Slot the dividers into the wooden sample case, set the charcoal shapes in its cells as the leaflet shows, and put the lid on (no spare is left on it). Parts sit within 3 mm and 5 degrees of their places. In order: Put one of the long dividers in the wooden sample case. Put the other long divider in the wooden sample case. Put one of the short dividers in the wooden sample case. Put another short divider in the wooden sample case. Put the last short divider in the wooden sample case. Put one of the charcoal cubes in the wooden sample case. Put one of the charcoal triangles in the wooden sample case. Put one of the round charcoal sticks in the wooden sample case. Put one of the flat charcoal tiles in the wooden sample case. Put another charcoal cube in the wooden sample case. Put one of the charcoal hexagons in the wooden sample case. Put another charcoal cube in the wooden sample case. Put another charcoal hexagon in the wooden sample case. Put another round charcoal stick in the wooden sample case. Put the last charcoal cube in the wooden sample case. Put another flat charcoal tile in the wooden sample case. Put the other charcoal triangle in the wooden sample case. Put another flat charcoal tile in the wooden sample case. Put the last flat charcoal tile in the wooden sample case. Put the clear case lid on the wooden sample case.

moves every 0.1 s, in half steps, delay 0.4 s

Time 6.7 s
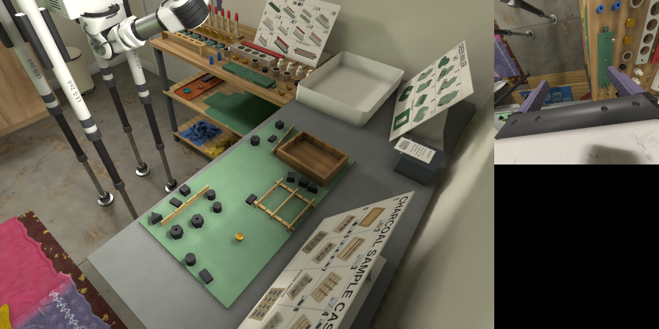C547 R463604567500600500558500582110e459571480

hold
B504500500
B514500500
B529500501
B544500501
B555500501
B562500501
B565500502
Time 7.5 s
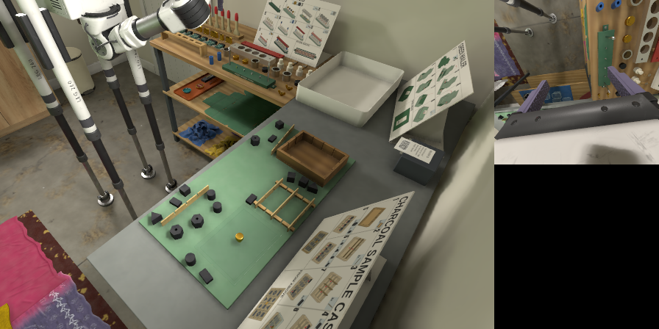C547 R466604566500600500558500582110e461571479

B564500502
B559500502
B550500501
B538500501
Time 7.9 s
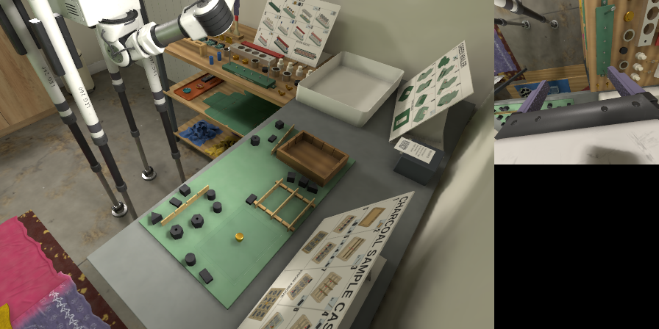C547 R484604553500600500558500582110e478571467

B524500501
hold
hold
hold
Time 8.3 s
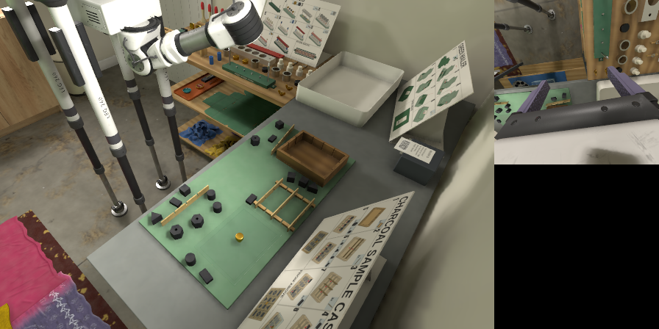C547 R503604540500600500557500582110e498571454

hold
hold
hold
hold
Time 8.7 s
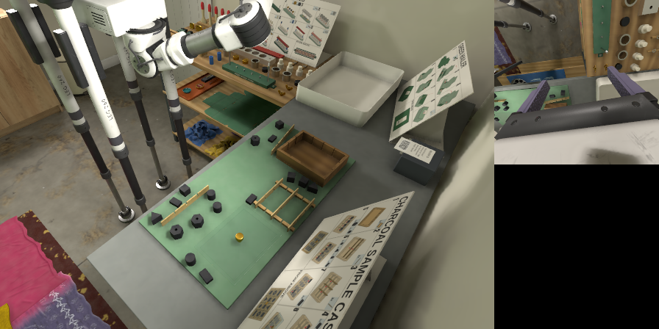C547 R506604538500600500557500582110e503571451

R507516477500512500460
R517534455500524500460
R524548434500532500460
R525550428500536500500
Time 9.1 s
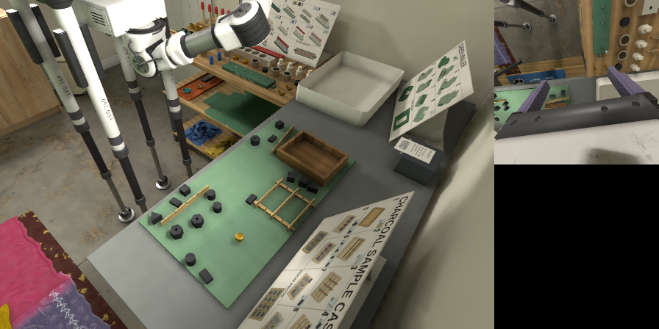C547 R506604538500600500557500582110e503571451

R526554424500540500460
R527556422500540500460
R527556422500540500460
R527554422500538500460
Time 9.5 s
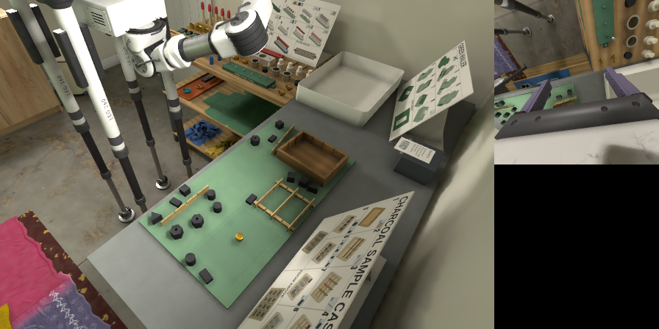C547 R510611529500600500570500571094e501573443

R526554424500538500460
R527554422500540502466
R526554424500540500500
R526556424498540500500
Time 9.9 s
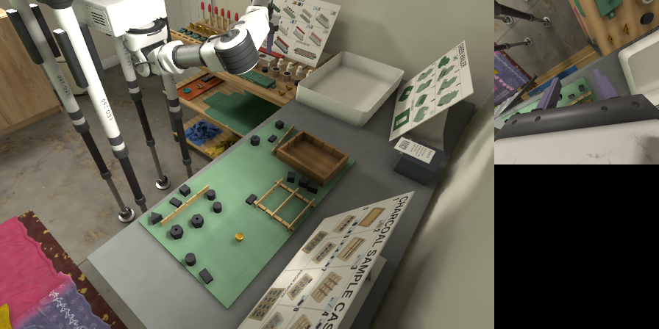C547 R515623513500600500587499549054e495579427

R527556422498538500500
R527554422500538500500
R527554422500540500500
R526554424500540500500
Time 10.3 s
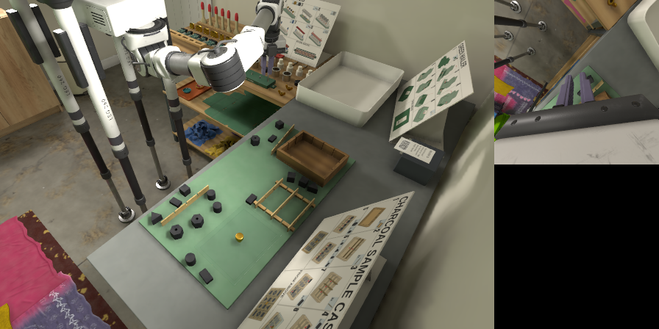C547 R521634497500600501597500523013e487584415

R526556424500540500500
R527554422500538500500
R525552422498538500500
R527550422498538500500
